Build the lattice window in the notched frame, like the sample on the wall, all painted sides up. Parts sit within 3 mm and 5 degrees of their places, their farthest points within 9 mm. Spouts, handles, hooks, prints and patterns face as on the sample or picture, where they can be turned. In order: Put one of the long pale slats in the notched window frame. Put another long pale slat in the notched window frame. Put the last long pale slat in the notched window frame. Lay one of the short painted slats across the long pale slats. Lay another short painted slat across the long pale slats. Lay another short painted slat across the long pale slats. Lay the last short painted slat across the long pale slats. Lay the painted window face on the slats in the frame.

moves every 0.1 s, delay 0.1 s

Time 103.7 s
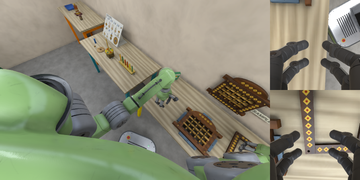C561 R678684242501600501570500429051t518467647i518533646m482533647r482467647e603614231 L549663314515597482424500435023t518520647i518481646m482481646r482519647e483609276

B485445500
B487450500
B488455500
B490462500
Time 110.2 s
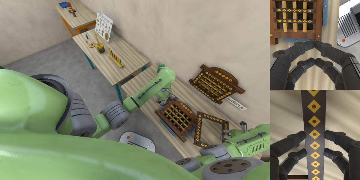C561 R654688266502600501595499469028t518478646i518522646m482522646r482478646e579621238 L549663314515597482424500435000t518504647i518493647m482495647r482506646e480609277

R465498533500480501500 Li500506498r500495498
R466497533500480501500 Lt500496498i500506498m500505498
R466497533501481501500 Lr500495498
R466498533501481502500 Lt500497498i500505498
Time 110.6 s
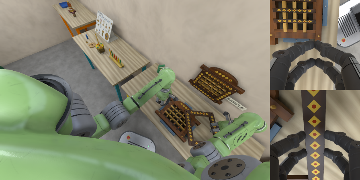C561 R642688278501600501600499494028t518478646i518522646m482522646r482478646e574622239 L549663314515597482424500435000t518505647i518492647m482494647r482507646e480609277

R465498533500481502500
R466497532500480502500
R465498532500480501500
R466497533501481501500 Lr500496498
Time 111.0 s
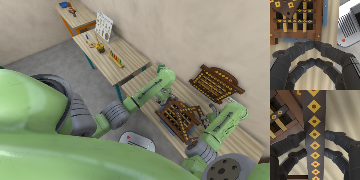C561 R628688291500600501598500521028t518478646i518522646m482522646r482478646e569622241 L549663314515597482424500435000t518505647i518492647m482494647r482507646e480609277

R465497533501481501500 Lm500504498
R466498533500481502500
R466502532500480502500 Lt500497498
R467506531500481501500e498505513 Le500499500
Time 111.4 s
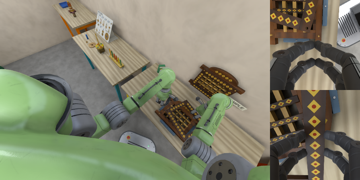C561 R614687304499600501588500547028t518478646i518522646m482522646r482478646e566622244 L550663314515597482424500435000t518505647i518492647m482494647r482507646e480609277

R474514523500486501500
R483519516500491501500 Li500504498
R491514507 Lm500504498
R496505501500498501500 Lr500496498
